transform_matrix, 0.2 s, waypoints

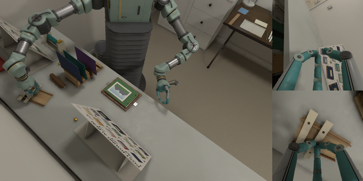R 481 -634 31, 0 0 -100, 50 87 0, 4, tips 0 -14 145, 6 10 144, -5 1 141. L 648 164 80, 100 -6 -7, 8 10 99, 11, tips 0 24 146, 7 -4 146, -7 -3 146. Base. Camera 1130 -216 968, -54 19 -82, 16 98 12
right matrix: -0.866 0.500 0.000 0.481 0.500 0.866 0.000 -0.634 0.000 0.000 -1.000 0.031; gripper: 0.004; thumb: 0.000 -0.014 0.145; index: 0.006 0.010 0.144; middle: -0.005 0.001 0.141
left matrix: 0.054 0.079 0.995 0.648 0.993 0.105 -0.062 0.164 -0.109 0.991 -0.073 0.080; gripper: 0.011; thumb: 0.000 0.024 0.146; index: 0.007 -0.004 0.146; middle: -0.007 -0.003 0.146
base: 0.000 0.000 0.000

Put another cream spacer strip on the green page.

right matrix: -0.862 0.507 -0.011 0.487 0.507 0.862 -0.007 -0.623 0.006 -0.011 -1.000 0.051; gripper: 0.000; thumb: 0.000 -0.006 0.141; index: 0.000 0.000 0.138; middle: -0.003 0.002 0.140
left matrix: 0.054 0.080 0.995 0.648 0.993 0.104 -0.062 0.164 -0.109 0.991 -0.074 0.080; gripper: 0.009; thumb: 0.000 0.025 0.146; index: 0.005 -0.003 0.145; middle: -0.006 -0.003 0.146
